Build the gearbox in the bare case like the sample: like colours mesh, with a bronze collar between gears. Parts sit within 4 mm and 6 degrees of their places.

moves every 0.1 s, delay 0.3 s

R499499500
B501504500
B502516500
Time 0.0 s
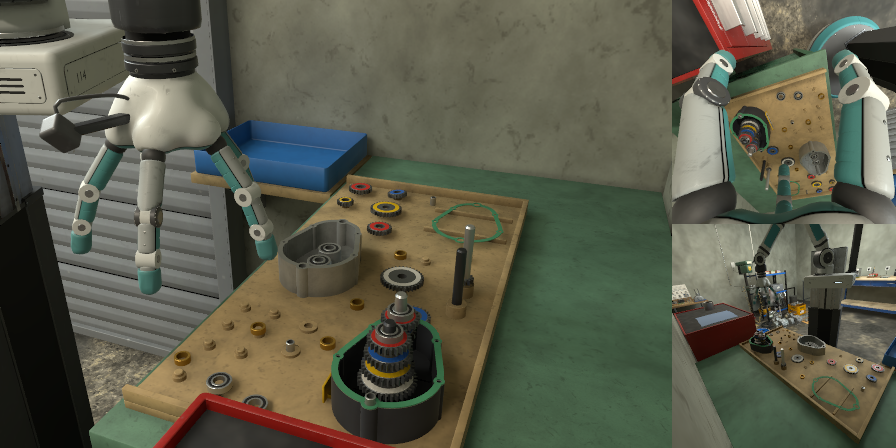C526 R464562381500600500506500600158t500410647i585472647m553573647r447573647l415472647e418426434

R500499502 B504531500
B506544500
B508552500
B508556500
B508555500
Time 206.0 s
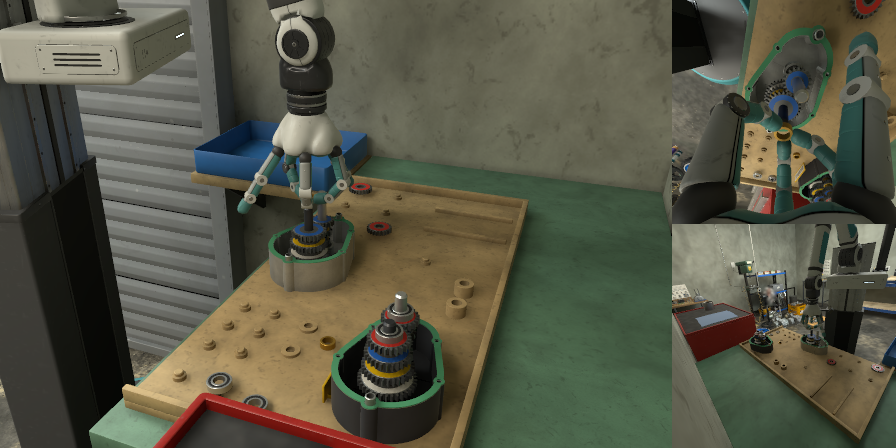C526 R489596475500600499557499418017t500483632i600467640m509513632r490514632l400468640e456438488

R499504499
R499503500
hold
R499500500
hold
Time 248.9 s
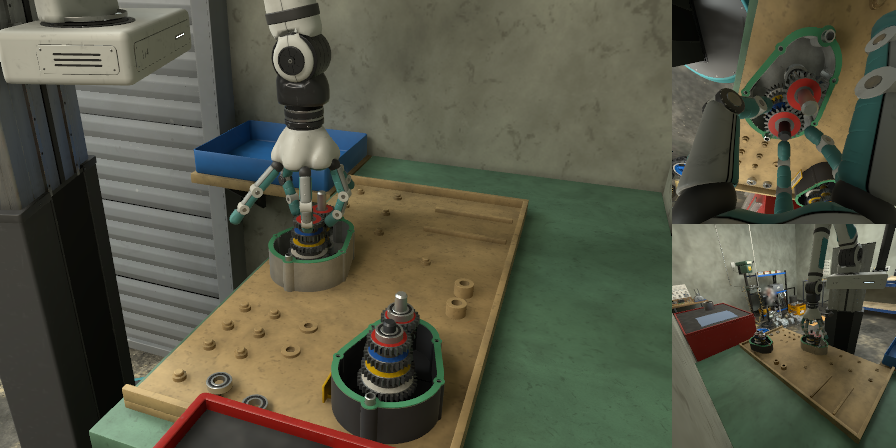C526 R489599475502600499560498420055t500465646i613464629m521529647r479529646l388464630e457440487

R485486459500499501500t500504500m498497500r502497500
R484498453500498501500r502497501
R484506452t500503499m498497499r501498499
R483510453500499500500t500511495i496501504m493491495r506491496l504501503
R483510453t500499500i500499500m500499500r500499500l499500500
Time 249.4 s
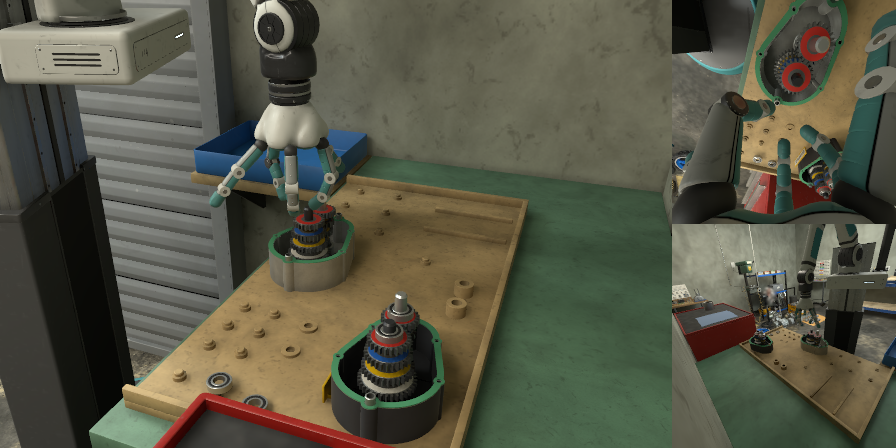C526 R483589458501600500562499421043t500471646i613464629m517523646r482525646l388464629e446434480

R483510454499499501500t500505498i498500502m497496498r504495498l502500502
R483510454499498501500t500494503i502499498m504505503r498503502l498499498
R483510454i501500499
R483510454500499500500m503504502
R483509454
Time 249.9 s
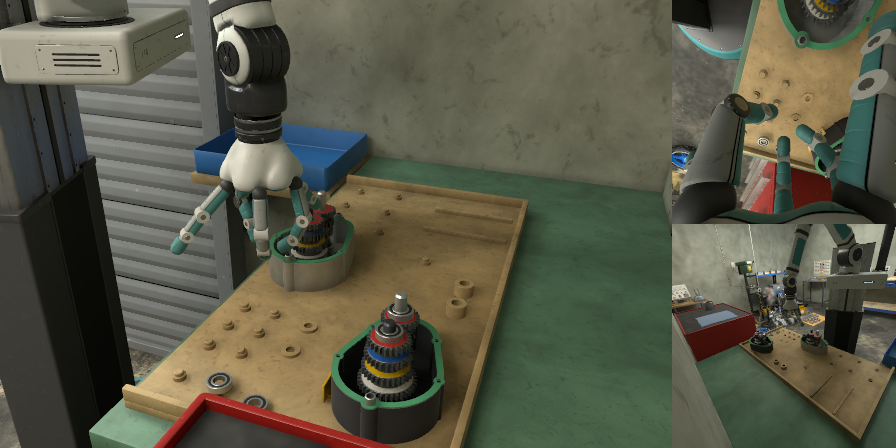C526 R475595432501600500563500423032t500476644i611463631m514519645r485520645l389464630e443441464

R484510455500499501500
R485512459
R487514465499499500500
R491515477
R496514490
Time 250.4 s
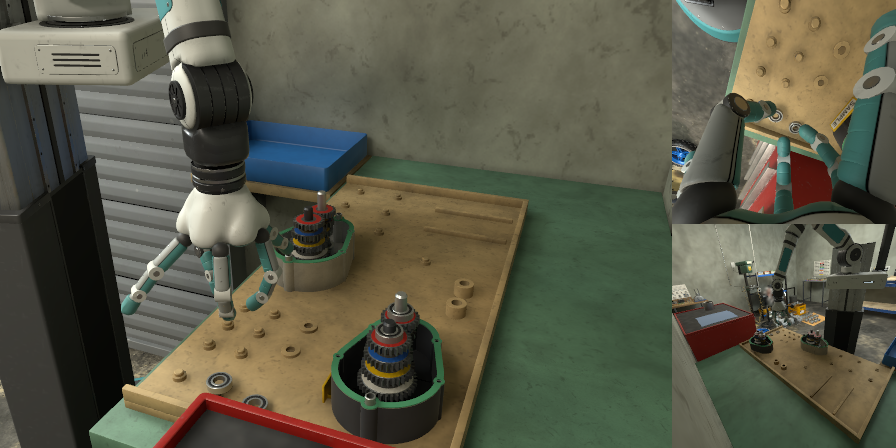C526 R467601407500600501565501424041t500471646i612463629m517523647r483523646l387463629e438450449

R499510498
R499505501
R499502501
hold
hold
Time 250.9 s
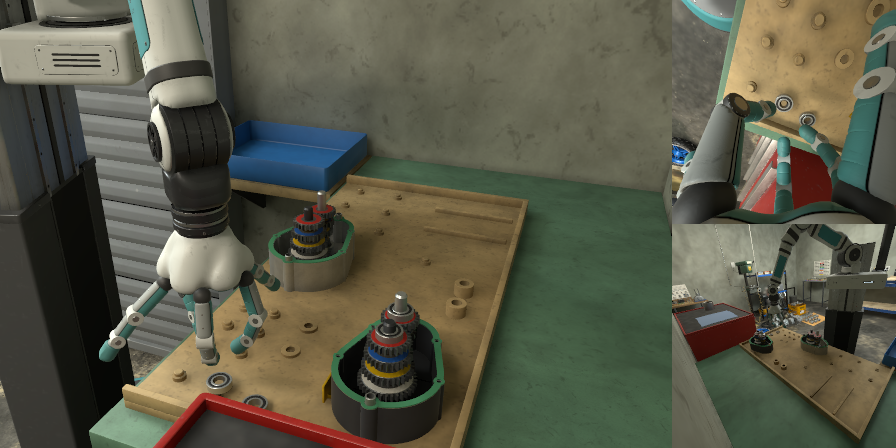C526 R465608400500600500565500424041t500471646i612463629m517523647r483523646l387463629e438457444

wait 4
R500499502
hold
hold
hold
R499505502
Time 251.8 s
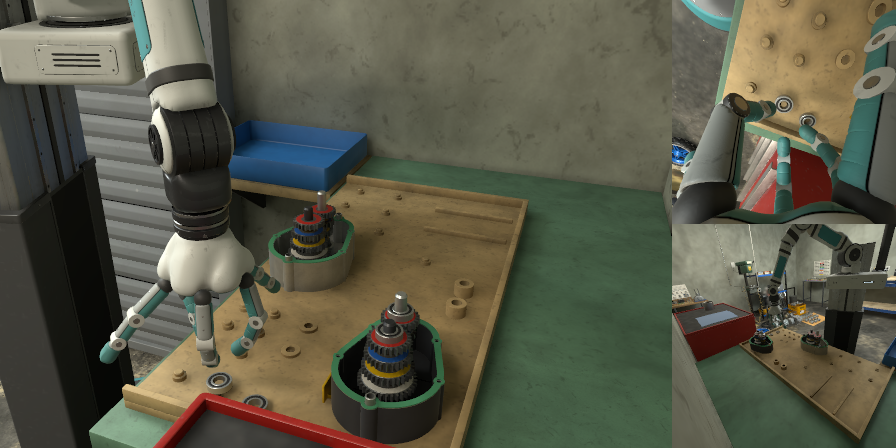C526 R465608400500600500565500424041t500471646i612463629m517523647r483523646l387463629e438457444

R499511502
R499514501
R499514501
R499514502
R500514502500499500500
R500513501
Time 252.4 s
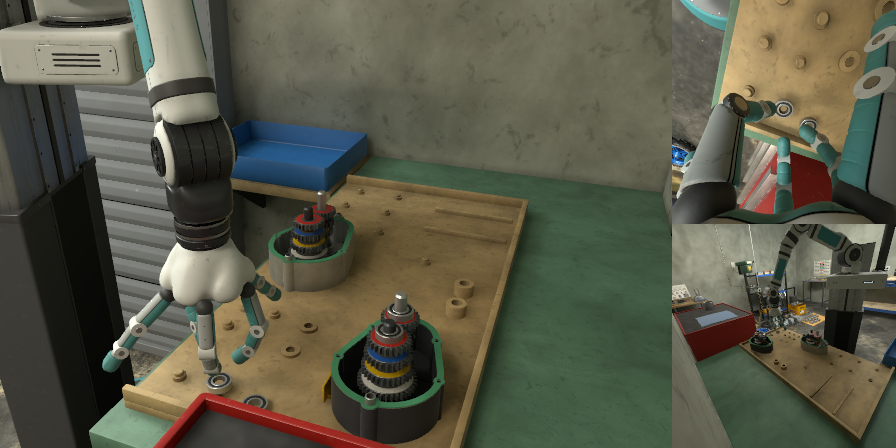C526 R465613400500600500565500424041t500471646i612463629m517523647r483523646l387463629e440461441

R499512501
R499510501
R499507501
R499503501
hold
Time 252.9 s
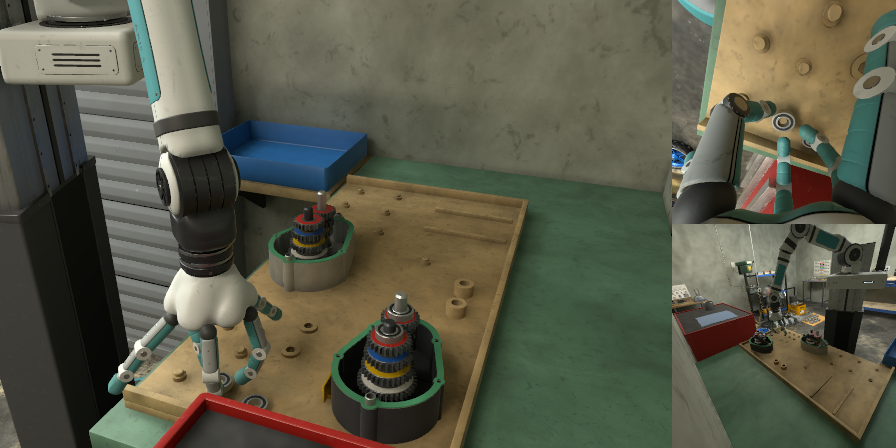C526 R465621401500600501566500425041t500471646i612463629m517523647r483523646l387463629e441467439

hold
Rt500501500m499499500r501499500
Rt500505500m497496500r503497500
hold
Rt500505500m497496500r503497500
Rt500505500m497496500r502496500
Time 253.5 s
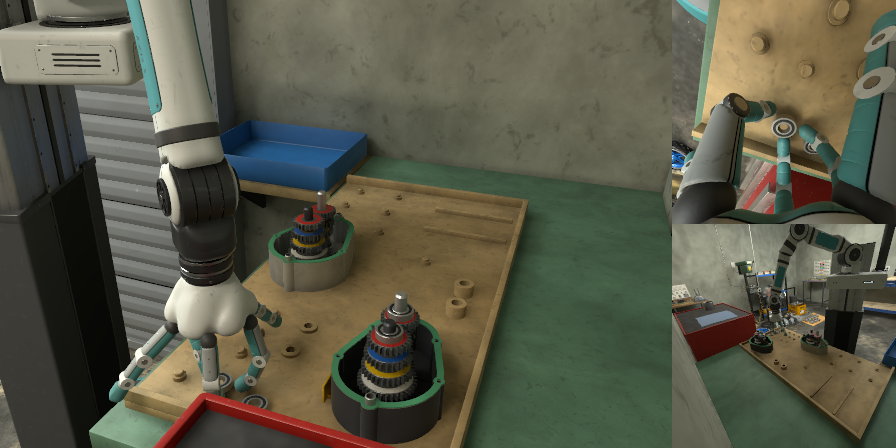C526 R465623401500600500566500425038t500473646i612463629m516522647r484522646l387463629e441468439

Rt500504500m497496500r502496500
Rt500501500m499499500r502496500
Rt500502498m498497498r501498499l501500501
Rt500506497i496501503m496495497r503496498l503501503
Ri494502505r503497497l505502505
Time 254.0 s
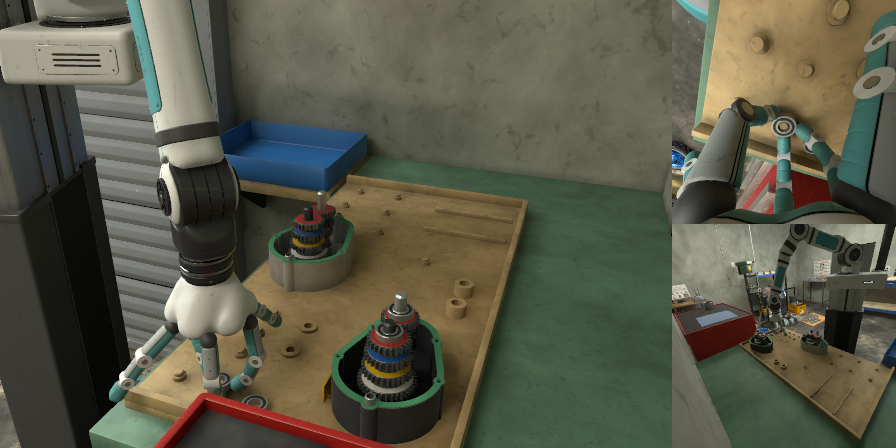C526 R465622401500600500566500425029t500478647i612463629m513518648r486518647l387463629e441468439

Rt500505498i494502505m498497498r502498498l506502505
Ri494502505l506502505
Ri494502505m497497498r503497498l506502505
Ri494502504l506502505
Ri494502504l506502504
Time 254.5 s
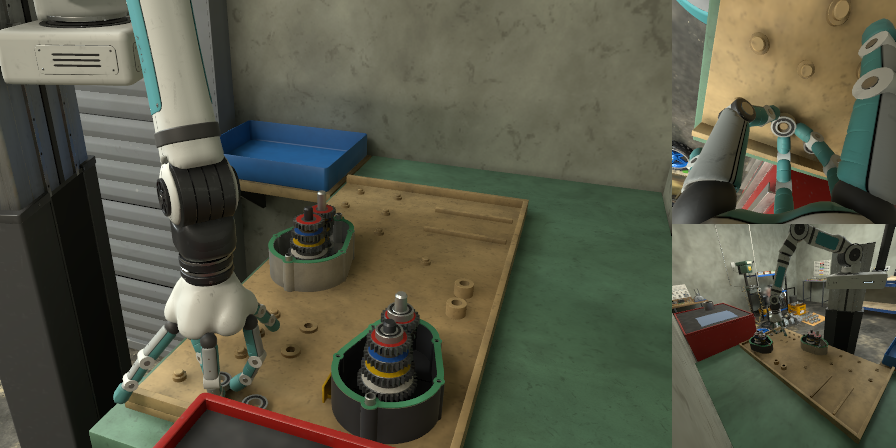C526 R465623401500600500566500425028t500478646i606465635m513518647r486519646l393465634e441468439

R499498500i494502504m497496498l505502504
R499491500t500505498i494502504l504501503
R500483502i495502503l504501503
R503476510r503496498l501500501
R506472521i497501501
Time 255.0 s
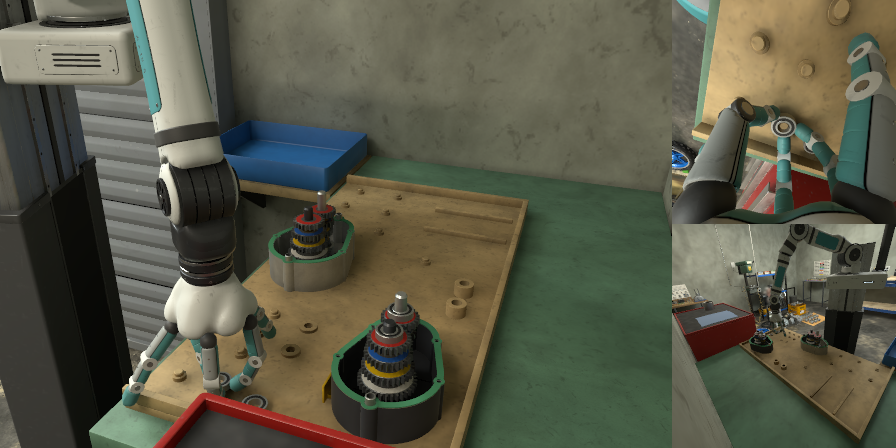C526 R465621401500600500566500425028t500478646i597468641m513518647r487519646l400468640e441467439

R510472532i498501501
R513475540500499500500i498501501l498499498
R514478544t500506497i498501501m496495497
R514478545501499500500i498501501l499500499
R514478545501499500500i498501501
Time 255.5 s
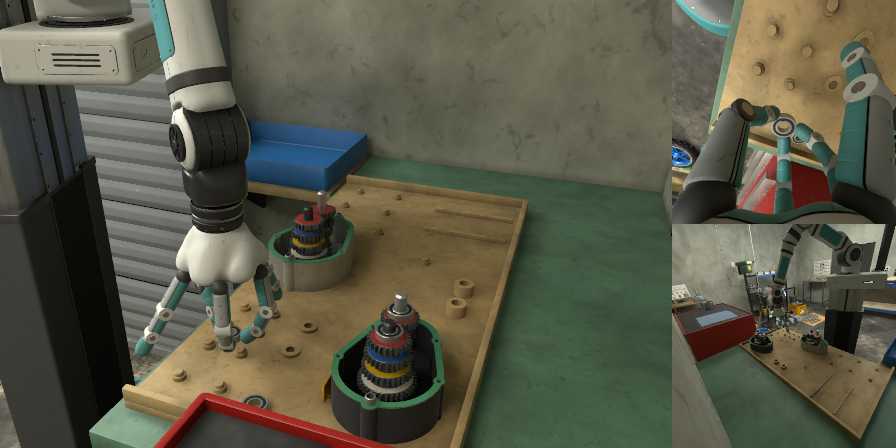C526 R469608413500600500566500425028t500479646i593470643m513518647r487519646l401468641e443453449

R514478544i498500501m496496498
R514479544500499500500
R514479544
R514479544501499499500
R514481544501498499500
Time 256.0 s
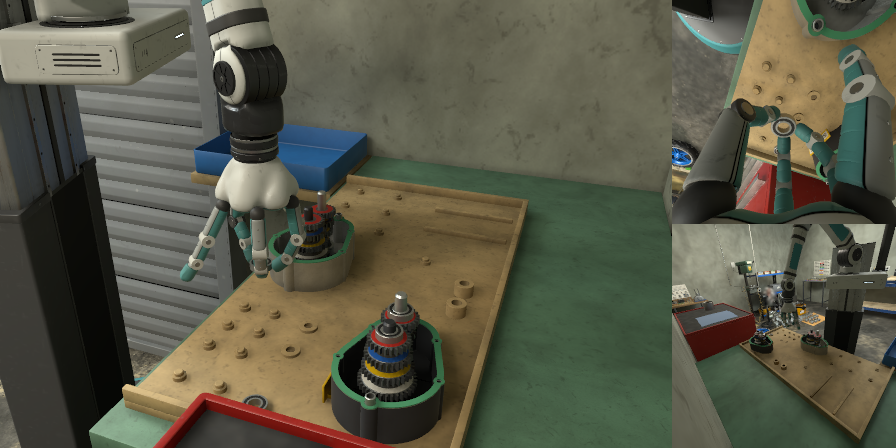C526 R477596438500600500568500426028t500479646i590471645m513518647r487519646l404469643e446441466

R514484545
R515487546
R514492544501499500500
R512498538
R508505526
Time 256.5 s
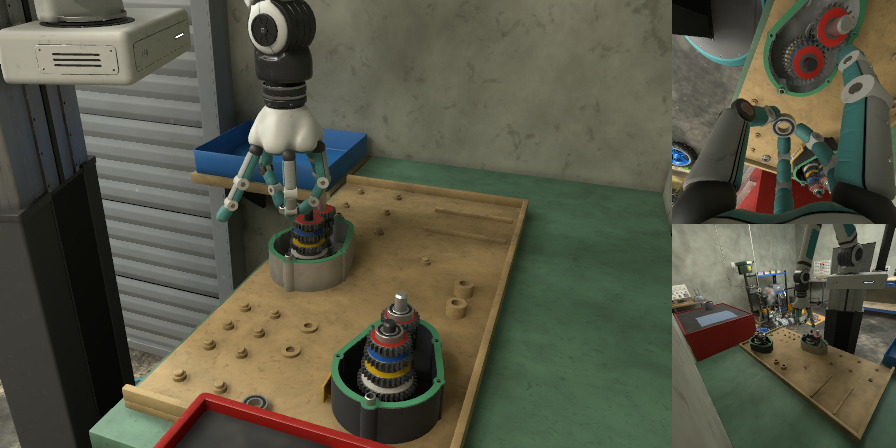C526 R485587463501600500569499428028t500479646i590471645m513518647r487519646l404469643e446433483

R504509513
R501508504
R500505500
hold
R498501500
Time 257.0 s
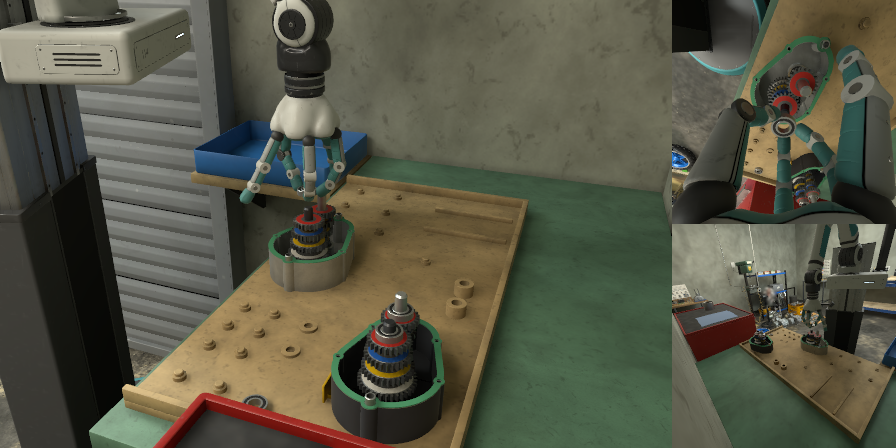C526 R489590475500600500570500428028t500479646i590471645m513518647r487519646l404469643e450434489

Rm496495497r504496497
hold
hold
hold
hold
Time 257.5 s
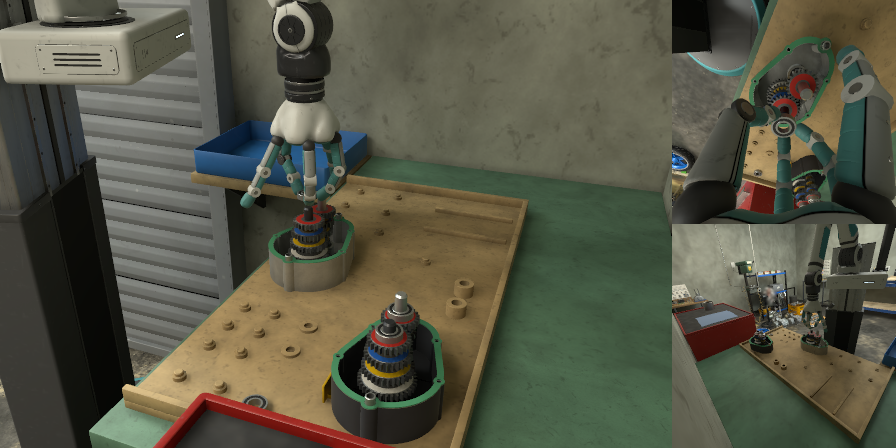C526 R489591475500600501570500428028t500479646i590471645m513518647r487519646l404469643e451434489

R499499498
hold
hold
hold
R499501500501500500500
R500503500503499499500
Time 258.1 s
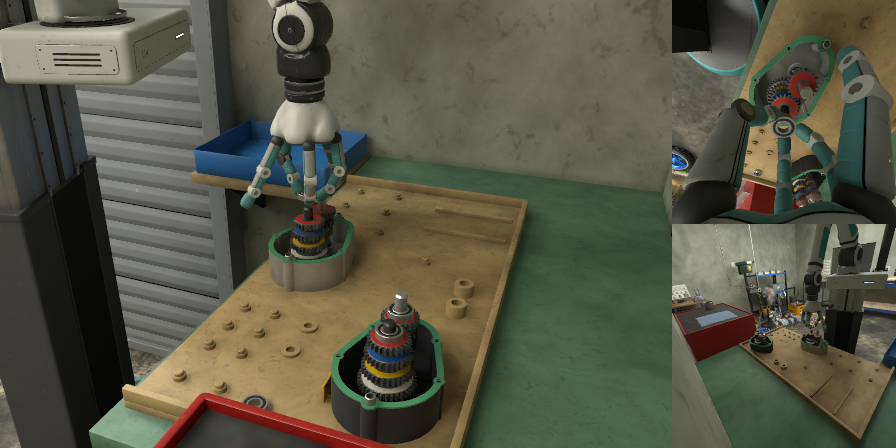C526 R489591475500600501570500428028t500479646i590471645m513518647r487519646l404469643e451434489

R500503499504499499500
R499503499504500499500
R499505500
R499506500
R499505500
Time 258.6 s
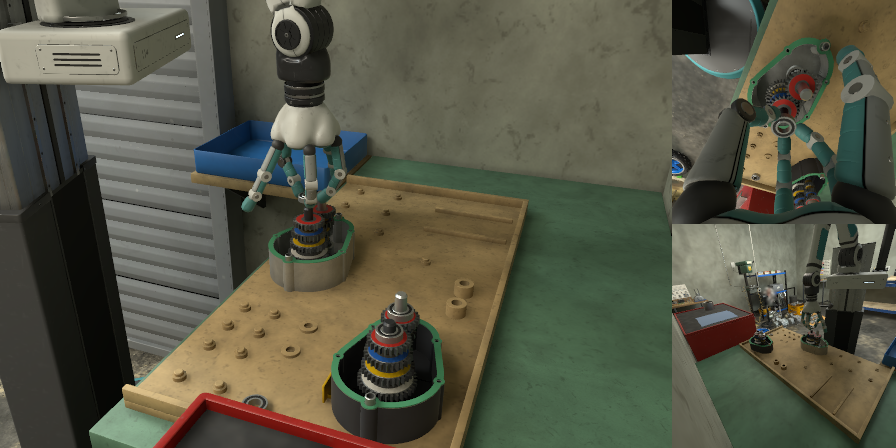C526 R489592475501600505570503429028t500479646i590471645m513518647r487519646l404469643e452436486

R499505499
R499505499
R499504500
hold
hold
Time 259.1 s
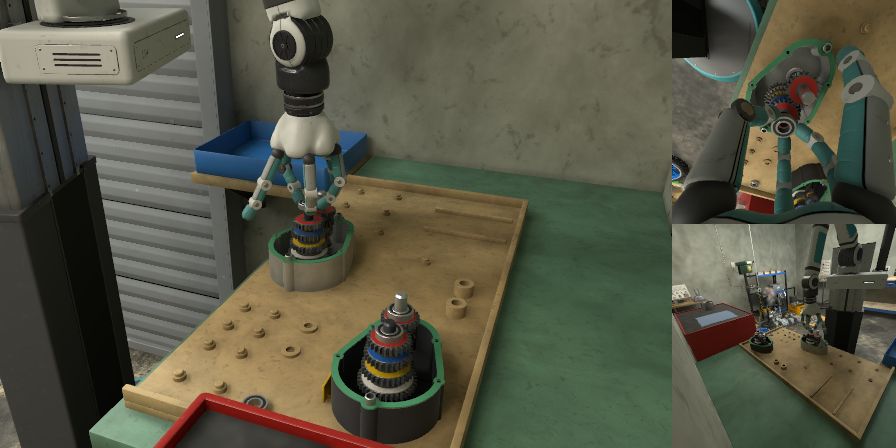C526 R489595475501600506570503429028t500479646i590471645m513518647r487519646l404469643e454438485

R499499500
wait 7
Rt500505498m496496498r503496499
Rt500502499m498498499r501498499l498499499
Rt500499500m500499500r500500499l499500500
Rm500501500r500501500
Rm501501500r500501500
R499500500t500499500r500501500
Rt500498500i503499499m501502500r499502500l497499498
Rt500496500i504499498m502503500r498503500l496498497
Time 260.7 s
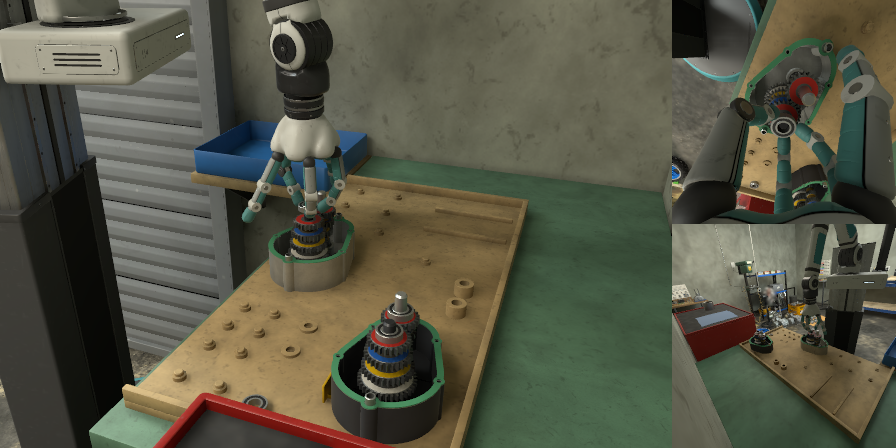C526 R489596475502600506570503429031t500477646i590471645m514519647r486520646l405469644e454438485

Rt500497500r498502500
Ri510497494l494498496
Ri513496492l489497492
Ri513496491r500500501l490497493
Ri512496491l488496490
Ri508497493
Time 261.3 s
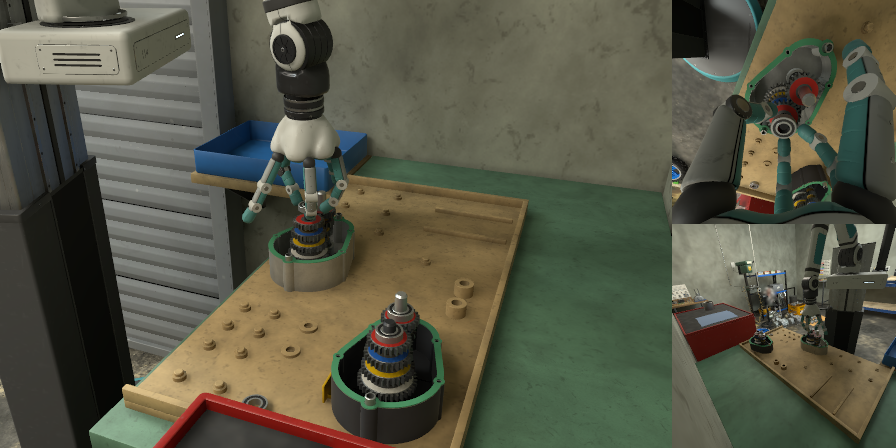C526 R489596475502600506570503429037t500474646i600468639m516521647r484522646l401468641e454438485

Rt500499500i506498495
Rl493498494
R499497499499500501500i503499497
R499493499497500501500i502500498l494498494
R499491500496500500500i501500499l497499497
R498491500496500500500
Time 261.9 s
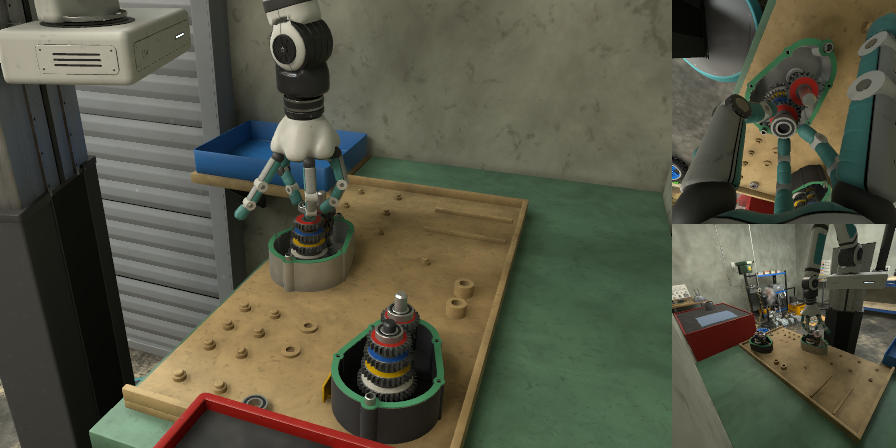C526 R489596475501600506570503429038t500473646i612464630m516522647r484522647l391465633e454438485

R499494500i502499498l497499497
R499497500499500501500l497499497
hold
Ri501500499r500499500l499500499
Rt500503500m497497500r502496500
